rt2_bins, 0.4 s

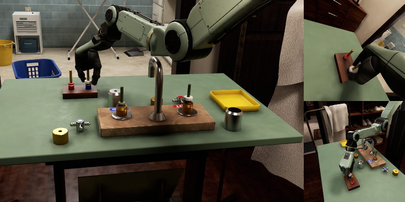R 826 72 859, -1 -1 -100, 93 37 -1, 17, tips 19 32 148, 20 82 150, 8 54 76, -14 51 68. Base. Camera -271 558 1278, 76 -53 -39, -56 -83 4

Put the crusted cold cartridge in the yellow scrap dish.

0 128 129 140 128 128 128 207 128 128 128 128 127 128 128 127 133 128 126 134 128 128 128
